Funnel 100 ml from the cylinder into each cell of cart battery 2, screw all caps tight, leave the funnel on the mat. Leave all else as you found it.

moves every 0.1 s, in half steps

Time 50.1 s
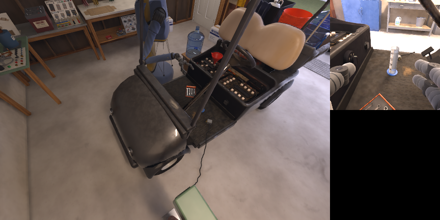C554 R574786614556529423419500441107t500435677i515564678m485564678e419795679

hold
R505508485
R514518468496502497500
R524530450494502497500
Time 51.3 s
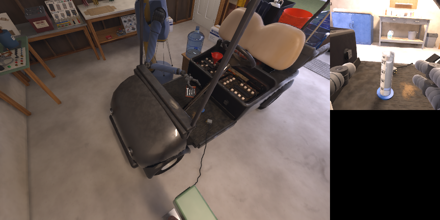C554 R594815568552509415415499447107t500435677i515564678m485564678e440796662

R541566414491504494500e576514486
R537574422493502495500e580512489
R534580429495500495500e579510493
R530576440496500497500e576510496
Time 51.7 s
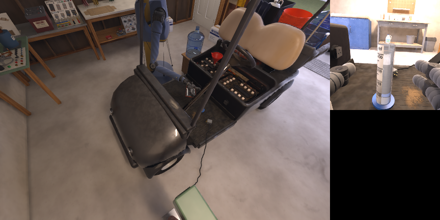C554 R602832550551502414414500449107t500435677i515564678m485564678e457798659

R525568454498500500500e569508499
R518550467498500500500e557506499
R512534478
R506516491
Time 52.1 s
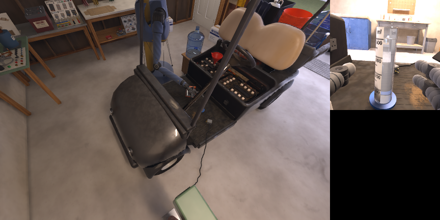C554 R606843543551500414414500449107t500435677i515564678m485564678e470800659

R502500498
hold
hold
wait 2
R498496500
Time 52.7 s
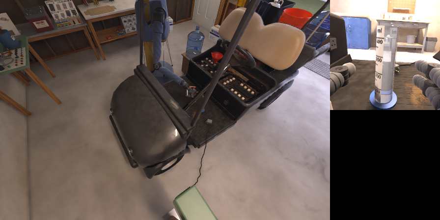C554 R606843543551500414414500449107t500435677i515564678m485564678e470800659

hold
hold
hold
R506504489t500509500i500492500m500492500
R513512476t500512500i500488500m500488500
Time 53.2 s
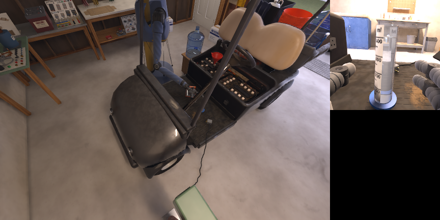C554 R607844542551500414414500449104t500436677i515563678m485563678e472800659

R519518463t500511500i500488500m500488500
R525520452t500507500i500488500m500488500
R530514447i500488500m500488500
R532508449500500500500t500503500i500488500m500488500
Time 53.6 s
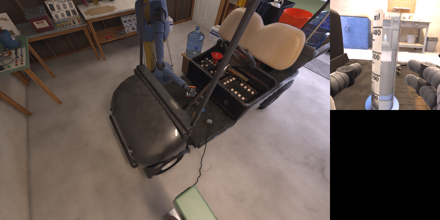C554 R612848531552500414414500448078t500447677i515547678m485547678e485798656

R526502458t500508500i500488500m500488500
R518498471t500511500i500488500m500488500
R507496485t500512500i500489500m500489500
Rt500512500i500499500m500499500e510492492
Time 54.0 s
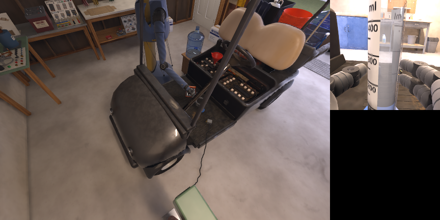C554 R617849524551500414414500449055t500457677i515534678m485535678e494796654

Rt500504500i500499500m500499500
Rt500509498i500491498m500491498
Rt500518495i500480495m500480495
Rt500526491i500474492m500474492
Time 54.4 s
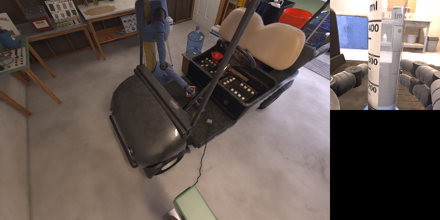C554 R617849524551500414414500449052t500461677i515535678m485535678e493795653

Ri500476493m500476493
R500494502t500527492i500475493m500475493
R499480504
R499460504
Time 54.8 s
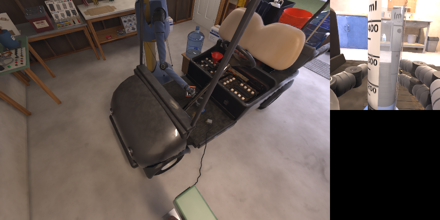C554 R617849524552500414414500448050t500461676i515534678m485534678e492796653

R498434500
R498416498
R500416500e464488477
R502422502e470486476
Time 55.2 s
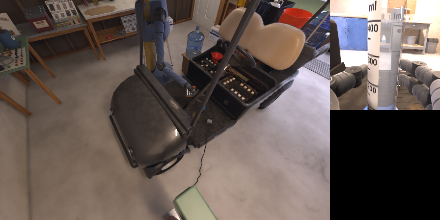C554 R617834524551501414414500449050t500461676i515534678m485534678e483794649

R500438500
R498456500
R498474502
hold
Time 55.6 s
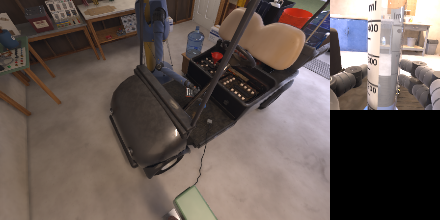C554 R617825524551501414414500449050t500461676i515534678m485534678e479793647

hold
hold
hold
B497504500
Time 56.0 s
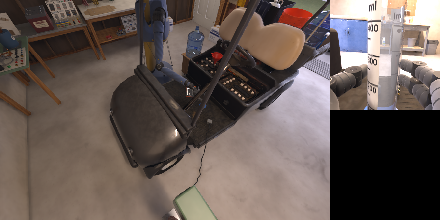C554 R617824524552500414414500448050t500461676i515534678m485534678e479793647

B490512500
B483520500
R497486504 B476527500
B470533500
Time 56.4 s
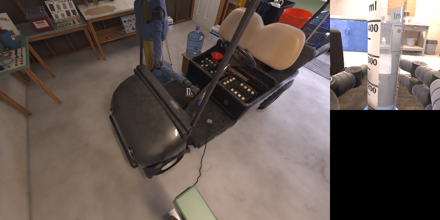C554 R611824534551500414414500449050t500461676i515534678m485534678e473793656

B465539501
B462544501
B459547500
B457549500
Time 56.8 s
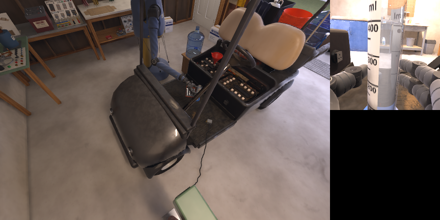C554 R598824556552500414414500448050t500461676i515534678m485534678e460793678

B457549500
B458547500
B460545500
B464541500
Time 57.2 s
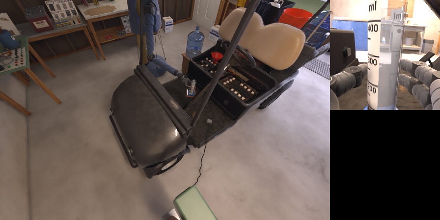C554 R584824580552500414414500448050t500461676i515534678m485534678e446793702

B469536500
B474529500
B480522500
B487514501
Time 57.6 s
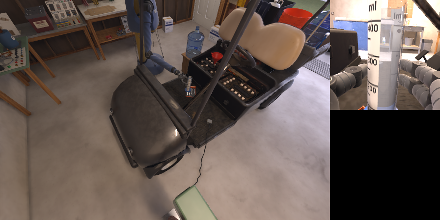C554 R574824595552500414414500448050t500461676i515534678m485534678e437793717

B495506500
hold
hold
hold
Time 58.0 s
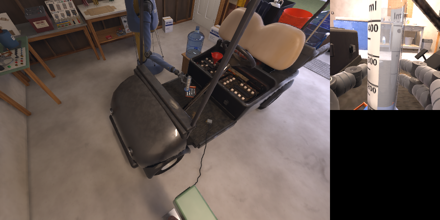C554 R574825596552500414414500448050t500461676i515534678m485534678e436793719

hold
R506476511500498500500
R516460521500494500500
R525440531498492500500
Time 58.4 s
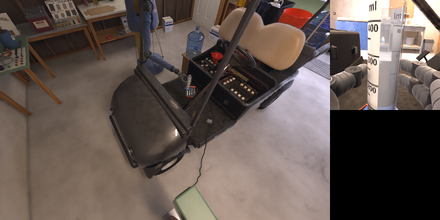C554 R575821599553500415415500447050t500461676i515534678m485534678e434792718

R531426540498490500500e481488484
R538414548500488498500e480484478
R540410548500486498500e484484479
R541410551498486500500e488486479
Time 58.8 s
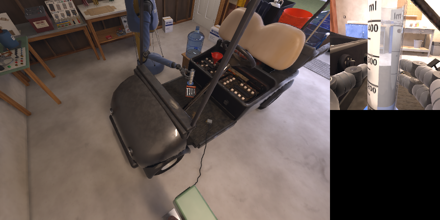C554 R584804608560500420420500440050t500461676i515534678m485534678e429789714

R543414553498486500500e494486480
R543416555498484498500e496484479
R544416557498484498500e496480477
R546418560500484500500
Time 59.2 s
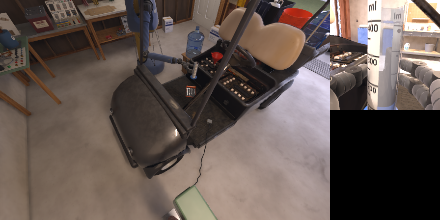C554 R594786621569500427427500431050t500461676i515534678m485534678e427786710

R548420560500482500500
R550426560498482500500e512484480
R552436561498484500500e520486481
R557444564500484500500e529490487
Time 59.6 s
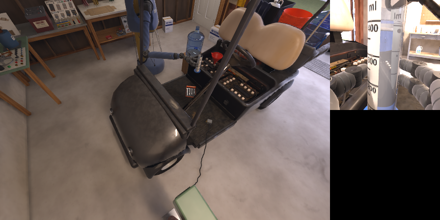C554 R606771634577500436436499423050t500461676i515533678m485534678e430783706

R561452563500486498500e538494493
R567462566500488498500
R571472566500488500500
R577482567498490500500e562508516
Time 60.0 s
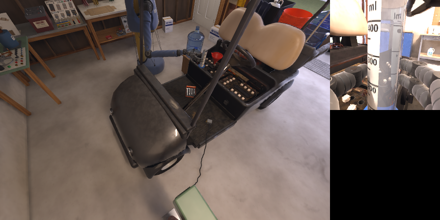C554 R621764648582500443443500418050t500461676i515533678m485534678e441783707

R579490568498492500500e568508519
R581492568500490500500e569510523
R579492568500490500500e570508526
R575494565500492498500e569506525
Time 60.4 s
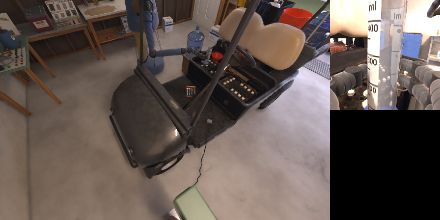C554 R639763663586500449449499414050t500461676i515533678m485534678e456785712

R573498565500490500500e564504526
R566502557498490502500e557500523
R558504550495492505500e550496516
R547510542490496512500e544490506
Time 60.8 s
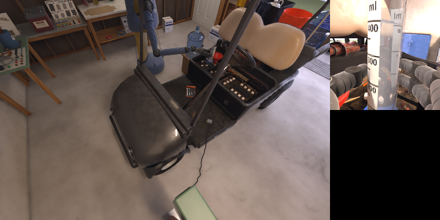C554 R655765675589500454454497411050t500461676i515533678m485534678e469786717

R540514534482498521500
R532518526477500524500
R526520521477500522500
R523520521479500523500
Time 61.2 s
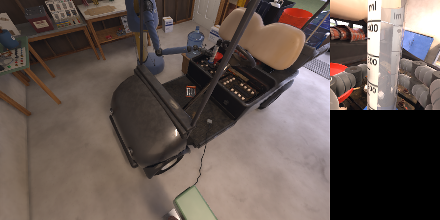C554 R663771681588508454457476413050t500461676i515533678m485534678e477783717

R517518517482500521500
R512514512485498515500
R509506508490498510500
R503500507
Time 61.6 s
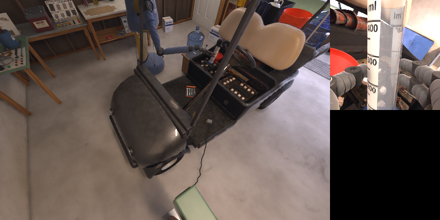C554 R667775684587514453461461417050t500460676i515533678m485533678e481780716

R499496504
R500494502500500500500
Re505496497
hold
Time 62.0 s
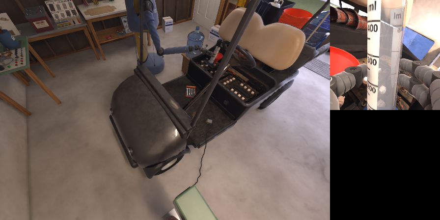C554 R667776684587514453461460417050t500460676i515533678m485533678e481780715

hold
hold
hold
R497492504
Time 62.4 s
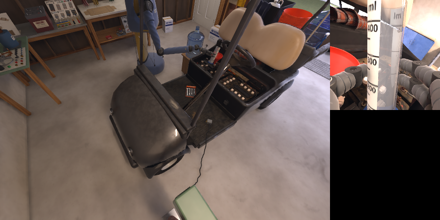C554 R667776684587514453461460417050t500460676i515533678m485533678e481780715

hold
hold
R498494502
hold
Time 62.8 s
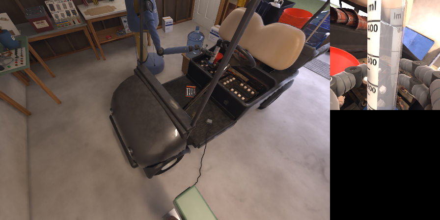C554 R667775684587514453461460417050t500460676i515533678m485533678e481780715

hold
hold
hold
hold
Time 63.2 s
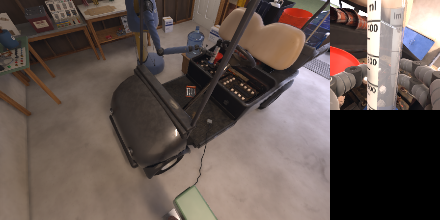C554 R667775684587514453461460417050t500460676i515533678m485533678e481780715

hold
hold
hold
R499498508487502516500
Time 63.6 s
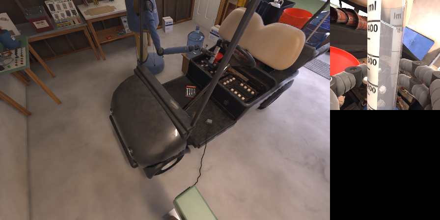C554 R667775684587514453461460417050t500460676i515533678m485533678e481780715

R498502512474502532500
R500504510472502531500
R499510506474500528500e520474479
R498514502475500526500e518474479
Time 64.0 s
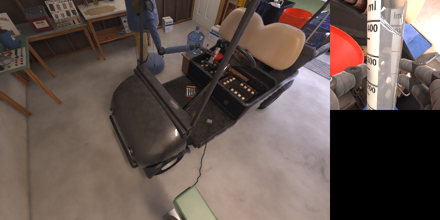C554 R667778686582524448472437427050t500460677i515533678m485533678e484775711

R494516497475500526500e517476483
R496510499476500528500e517476485
R494502499476500528500e519474485
R494494499475500526500
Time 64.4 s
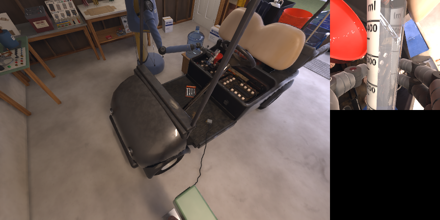C554 R666782685576530443487420441050t500460677i515532678m485532678e488769707

R494488497475500526500
R496482499477500526500
R496480501477500524500
R496484499485500515500
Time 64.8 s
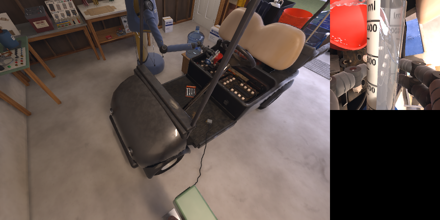C554 R665780684570533437504410457050t500459677i515532678m485532678e492762703

hold
hold
hold
hold
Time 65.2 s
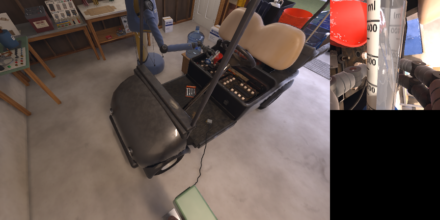C554 R664780684570533436506409459050t500460677i515532678m485532678e493761702

hold
hold
hold
hold
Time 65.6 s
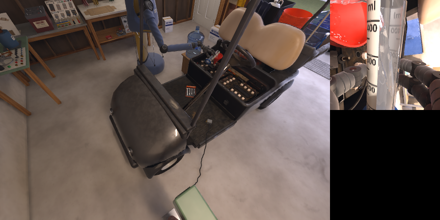C554 R664780684570533436506409459050t500460677i515532678m485532678e493761702

hold
hold
hold
hold
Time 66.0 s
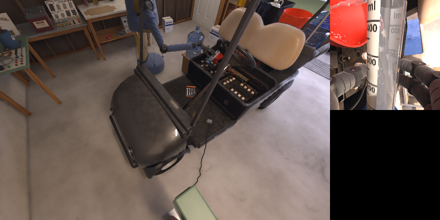C554 R664780684570533436506409459050t500460677i515532678m485532678e493761702

hold
hold
R499494504500500498500
R501500504510500490500e494516509
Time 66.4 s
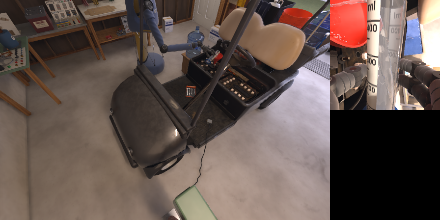C554 R665780684570533437505409458050t500460677i515532678m485532678e493761702

R501506504520500479500
R501506504523500476500
R501504506523500474500
R503496507523500474500e484530521
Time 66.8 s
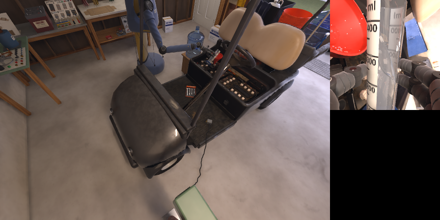C554 R666782685575531442490419443050t500460677i515532678m485532678e489769707

R503488507523500474500
R501478506523500474500
R501474506523500474500
R500474502521500474500e488520518
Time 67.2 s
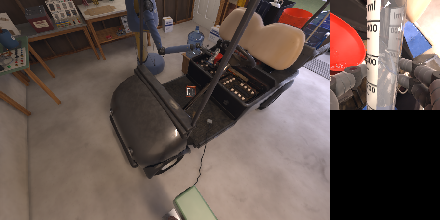C554 R667779686581526448475435429050t500460677i515532678m485532678e485775711

R498476500521500475500e489518514
R496484501513500484500e494512509
R497492504
hold
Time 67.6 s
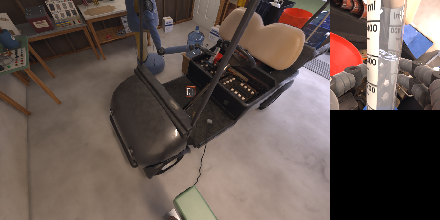C554 R666776686584521450467446422050t500460677i515532678m485532678e483777713

hold
hold
hold
hold
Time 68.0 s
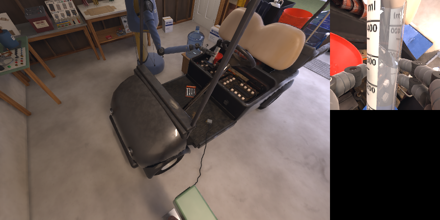C554 R666777686584521450467446423050t500460677i515532678m485532678e483777713

hold
hold
hold
hold
